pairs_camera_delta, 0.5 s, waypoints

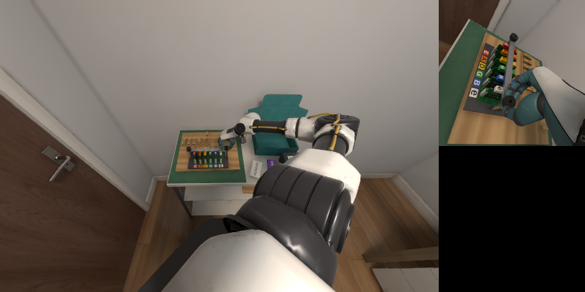R 40 8 820, 1 66 75, -97 -19 18, 16, tips 15 31 124, 24 62 125, 6 63 124, -10 43 56, -22 41 51. Base. Head -47 49. Camera 753, 0 -65 -76

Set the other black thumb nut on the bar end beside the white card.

position x=+0 y=+1 z=+1 rotation rx=+0.3 ry=+15.6 rz=+18.4 grip=-14 thumb thumb_x=+3 thumb_y=+24 thumb_z=-9 index index_x=-2 index_y=-10 index_z=-4 middle middle_x=+0 middle_y=-12 middle_z=-5 ring ring_x=+0 ring_y=+0 ring_z=+0 little little_x=+1 little_y=+0 little_z=+0 | base forward=+0 left=+0 turn_left=+0.0
